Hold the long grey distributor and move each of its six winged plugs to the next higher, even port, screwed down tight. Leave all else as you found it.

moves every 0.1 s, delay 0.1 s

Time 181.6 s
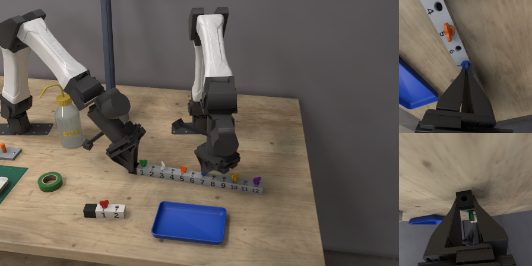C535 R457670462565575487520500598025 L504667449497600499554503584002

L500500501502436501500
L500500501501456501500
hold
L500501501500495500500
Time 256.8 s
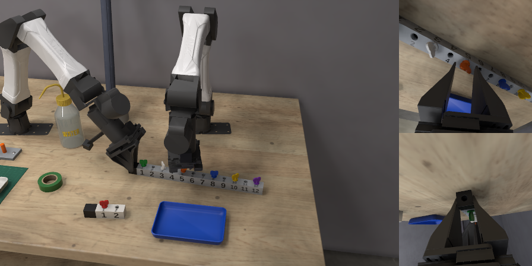C535 R457670462565575487520500598025 L489667453497600499599503490032

L499500501499569500500
L499500501498569500500
L500500501498569500500
L500500501498569500500
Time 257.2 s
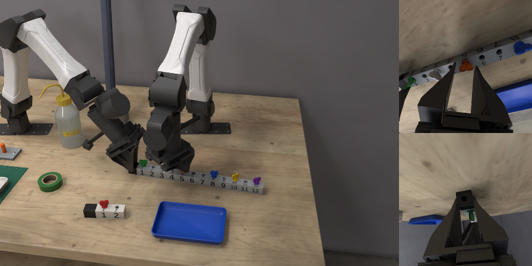C535 R457670462565575487520500598025 L489667453497600500555502416032

L500500500498569500500
L501500500498565500500
L501500500498545500500
L500500500
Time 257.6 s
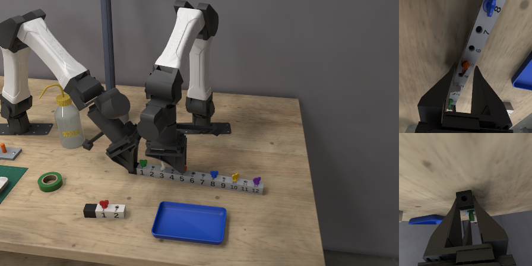C535 R457670462565575487520500598025 L489667453497600500479500402032

hold
L500500500500501500500
hold
hold
L500500500500498500468
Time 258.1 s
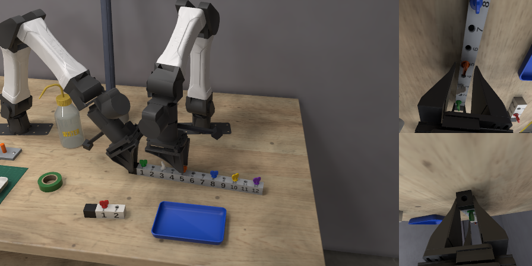C535 R457670462565575487520500598025 L489667453497600500474499403032

L500500500500493500500
L499500499501473500500
L498500499501451500500
L498500499502437500500
